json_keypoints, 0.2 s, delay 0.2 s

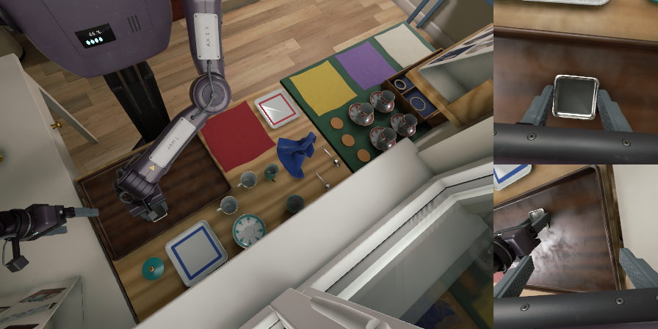R 338 -327 163, 7 42 -90, -15 -89 -43, 110. L 389 -152 21, 26 0 -97, 1 -100 0, 55. Base. Camera 621 -41 886, -24 28 -93, 54 83 12
{"right": {"points": [329.2, -377.4, 272.0, 348.1, -269.0, 191.2, 328.3, -384.9, 135.8]}, "left": {"points": [357.4, -152.8, 137.0, 389.2, -190.0, 21.2, 388.4, -114.8, 21.2]}, "base": [0.0, 0.0, 0.000]}

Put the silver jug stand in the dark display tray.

{"right": {"points": [329.1, -377.2, 272.0, 348.0, -269.0, 191.1, 328.2, -384.9, 135.8]}, "left": {"points": [357.3, -152.4, 137.0, 389.1, -197.2, 21.2, 388.3, -106.9, 21.3]}, "base": [-0.1, 0.0, 0.000]}
